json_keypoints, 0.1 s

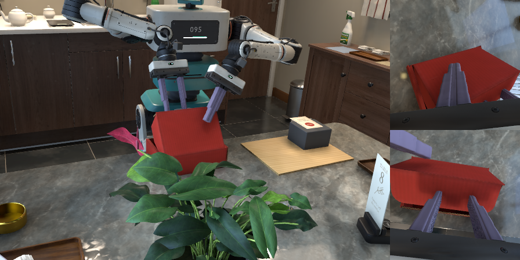R 464 -169 181, 51 5 -86, 10 -99 0, 51. L 550 -85 175, 32 -50 -80, -7 -86 51, 0. Base. Camera 1671 -544 660, -86 32 -40, 33 94 5
{"right": {"points": [402.1, -175.7, 283.9, 460.0, -133.8, 181.1, 467.2, -204.9, 181.0]}, "left": {"points": [512.1, -24.2, 271.8, 549.5, -93.3, 180.5, 550.8, -76.2, 170.3]}, "base": [0.0, 0.0, 0.000]}

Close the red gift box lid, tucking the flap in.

{"right": {"points": [403.5, -176.5, 282.0, 461.0, -134.6, 179.0, 468.3, -205.7, 178.9]}, "left": {"points": [516.1, -42.1, 269.2, 549.5, -114.3, 178.8, 550.8, -97.5, 168.1]}}
